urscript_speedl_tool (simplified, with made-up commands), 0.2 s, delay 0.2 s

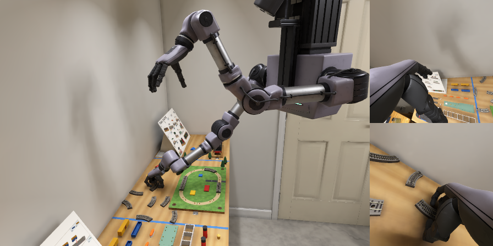R -207 748 1158, -1 100 0, -92 -1 40, 20, tips 15 22 108, 23 70 109, 5 44 74, -11 40 66, -27 38 59. L -64 121 810, 0 100 0, 91 0 41, 96, tips 15 12 123, 26 -105 124, 5 -106 125, -16 -106 122, -40 -102 103. Base. Camera 1606, -2 30 95, 100 5 0

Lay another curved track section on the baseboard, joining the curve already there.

right: speedl(in_tool([0.002, 0.001, 0.000, 0.00, 0.00, 0.00]), a=5)
right: rq_move(238)
right: set_thumb([0.000, 0.036, 0.000])
right: set_index([-0.003, -0.036, 0.000])
right: set_middle([0.000, 0.000, 0.000])
right: set_ring([0.000, 0.000, 0.000])
right: set_little([0.000, 0.000, 0.000])
left: speedl(in_tool([0.000, 0.000, 0.000, 0.00, 0.00, 0.00]), a=5)
left: rq_move(0)
left: set_thumb([0.000, 0.000, 0.000])
left: set_index([0.000, 0.000, 0.000])
left: set_middle([0.000, 0.000, 0.000])
left: set_ring([0.000, 0.000, 0.000])
left: set_little([0.000, 0.000, 0.000])
set_base([0.000, 0.000, 0.00])
